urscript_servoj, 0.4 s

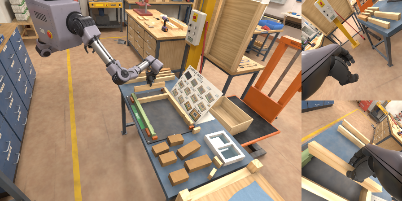R joints 0 45 95 68 -78 -57, 410 -458 108, -9 -14 -99, 51 84 -17, 14, tips 15 32 124, 22 61 125, 5 61 125, -12 43 56, -28 40 51. L joints -11 24 127 35 -77 -14, 399 289 160, 0 0 -100, -86 50 0, 35, tips 15 -22 124, 23 -72 125, 5 -72 125, -11 -40 66, -27 -38 59. Torso joints 615. Base. Camera -555 -1108 894, 65 42 -64, 59 -80 8
servoj([0.0056, 0.7854, 1.6583, 1.1862, -1.3692, -0.9926]) # right
rq_move(218) # right
set_thumb([0.015, 0.032, 0.124]) # right
set_index([0.022, 0.061, 0.125]) # right
set_middle([0.005, 0.061, 0.125]) # right
set_ring([-0.012, 0.043, 0.056]) # right
set_little([-0.028, 0.040, 0.051]) # right
servoj([-0.1948, 0.4168, 2.2174, 0.6050, -1.3435, -0.2439]) # left
rq_move(162) # left
set_thumb([0.015, -0.022, 0.124]) # left
set_index([0.023, -0.072, 0.125]) # left
set_middle([0.005, -0.072, 0.125]) # left
set_ring([-0.011, -0.040, 0.066]) # left
set_little([-0.027, -0.038, 0.059]) # left
set_torso([0.615])
set_base([0.000, 0.000, 0.0000])

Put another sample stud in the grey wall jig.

servoj([0.0132, 0.7729, 1.6302, 1.1689, -1.3728, -1.0153]) # right
rq_move(254) # right
set_thumb([0.018, 0.053, 0.117]) # right
set_index([0.021, 0.050, 0.122]) # right
set_middle([0.005, 0.051, 0.120]) # right
set_ring([-0.012, 0.042, 0.056]) # right
set_little([-0.027, 0.040, 0.051]) # right
servoj([-0.1939, 0.4157, 2.2171, 0.6035, -1.3448, -0.2447]) # left
set_thumb([0.015, -0.021, 0.124]) # left
set_index([0.023, -0.071, 0.125]) # left
set_middle([0.005, -0.071, 0.125]) # left
set_base([0.000, 0.000, 0.0001])
